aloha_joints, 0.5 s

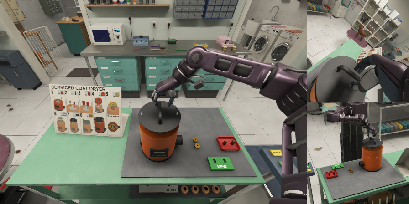R joints 104 44 -96 95 124 -63 -39, 486 -77 327, -2 1 -100, 9 100 0, 31, tips 13 18 104, 20 61 105, 5 61 105, -9 34 54, -19 34 48. Torso joints 744. Base. Camera 135 -8 653, 75 -6 -66, -8 -100 0
[1.810, 0.771, -1.681, 1.658, 2.156, -1.099, -0.684, 0.38, 0.013, 0.018, 0.104, 0.020, 0.061, 0.105, 0.005, 0.061, 0.105, -0.009, 0.034, 0.054, -0.019, 0.034, 0.048, 0.744, 0.000, 0.000, 0.000]

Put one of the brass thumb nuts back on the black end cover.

[1.807, 1.006, -1.687, 1.582, 2.242, -1.300, -1.010, 0.47, 0.013, 0.014, 0.104, 0.020, 0.064, 0.105, 0.005, 0.065, 0.105, -0.009, 0.034, 0.055, -0.018, 0.033, 0.050, 0.744, 0.000, 0.000, 0.000]
